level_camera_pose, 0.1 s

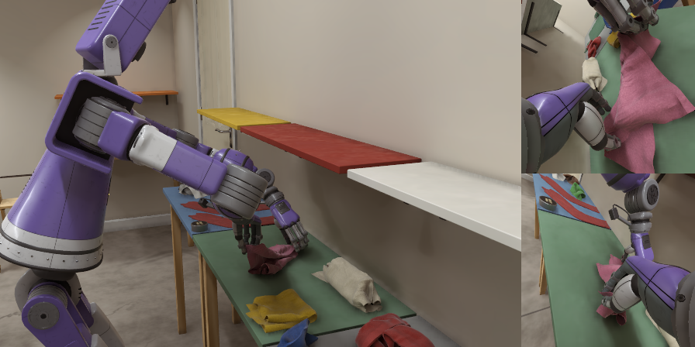R -54 531 1388, 1 100 2, 49 -2 87, 0, tips 14 40 123, 21 54 125, 4 54 125, -13 50 122. L 91 567 1517, 32 94 11, -38 3 92, 56, tips 15 -12 125, 21 -82 126, 4 -83 126, -13 -80 123. Base. Camera 605, 0 22 98, 100 2 0
R486633597501600502549498587000t500500500i500500500m500500500r500500500 L523642629532594511462503592056t500500500i500500500m500500500r500500500 B500500500

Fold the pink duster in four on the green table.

Rt501506498i500496499m500498499 L523642629532594511462503592068t500506499i500494499m500495500r501491498
